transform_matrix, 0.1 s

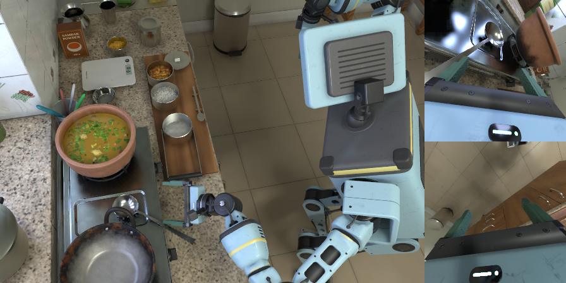R 331 -373 1083, 0 0 -100, 0 100 0, 110. L 647 311 947, 92 -1 -39, 23 -79 57, 110. Base. Camera 395 866 2157, 12 -56 -82, -97 -25 3
right matrix: -1.000 0.000 0.001 0.331 0.000 1.000 0.001 -0.373 -0.001 0.001 -1.000 1.083; gripper: 0.110
left matrix: 0.311 0.233 0.921 0.647 0.613 -0.790 -0.008 0.311 0.726 0.567 -0.389 0.947; gripper: 0.110
base: 0.000 0.000 0.000

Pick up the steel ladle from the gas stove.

right matrix: -1.000 -0.001 0.001 0.331 -0.001 1.000 0.000 -0.373 -0.001 0.000 -1.000 1.083
left matrix: 0.297 0.133 0.946 0.635 0.408 -0.913 0.000 0.328 0.863 0.386 -0.325 0.945
